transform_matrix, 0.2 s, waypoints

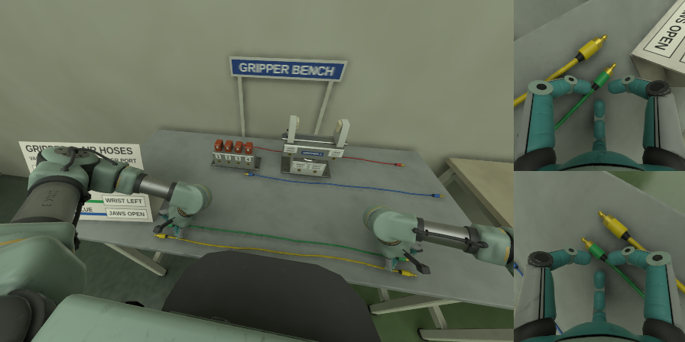R 363 -420 10, 0 -58 -82, 0 82 -58, 28, tips 0 -22 133, 19 11 133, -19 11 132. L 359 368 10, 0 58 -82, -1 82 58, 28, tips 0 22 133, 19 -11 133, -19 -11 133. Base. Camera 105 12 621, 68 10 -73, 15 -99 0
right matrix: -1.000 -0.002 0.000 0.363 -0.002 0.817 -0.577 -0.420 0.001 -0.577 -0.817 0.010; gripper: 0.028; thumb: 0.000 -0.022 0.133; index: 0.019 0.011 0.133; middle: -0.019 0.011 0.132
left matrix: -1.000 -0.008 -0.003 0.359 -0.008 0.817 0.576 0.368 -0.002 0.576 -0.817 0.010; gripper: 0.028; thumb: 0.000 0.022 0.133; index: 0.019 -0.011 0.133; middle: -0.019 -0.011 0.133
base: 0.000 0.000 0.000

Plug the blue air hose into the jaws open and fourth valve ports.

right matrix: -1.000 -0.002 0.001 0.362 -0.002 0.817 -0.577 -0.420 0.001 -0.577 -0.817 0.015; index: 0.018 0.011 0.133; middle: -0.019 0.011 0.133
left matrix: -1.000 -0.008 -0.002 0.359 -0.008 0.818 0.576 0.367 -0.002 0.576 -0.818 0.015; middle: -0.020 -0.011 0.133
